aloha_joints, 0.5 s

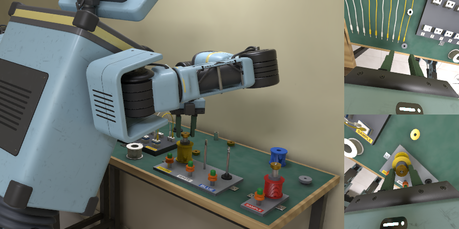R joints 127 28 -105 113 -87 77 -152, 435 -87 111, 0 0 -100, 82 -57 0, 37. L joints 132 82 -100 132 94 -92 50, 360 365 161, -1 0 -100, 0 -100 0, 39. Torso joints 395. Base. Camera -593 -968 605, 70 64 -30, 68 -73 3
[2.295, 1.436, -1.746, 2.302, 1.639, -1.603, 0.865, 0.36, 2.211, 0.487, -1.834, 1.966, -1.512, 1.340, -2.648, 0.33, 0.395, 0.000, 0.000, 0.000]

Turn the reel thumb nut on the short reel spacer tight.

[2.296, 1.437, -1.746, 2.302, 1.639, -1.603, 0.865, 0.36, 2.211, 0.487, -1.834, 1.967, -1.512, 1.339, -2.642, 0.00, 0.395, 0.000, 0.000, 0.000]
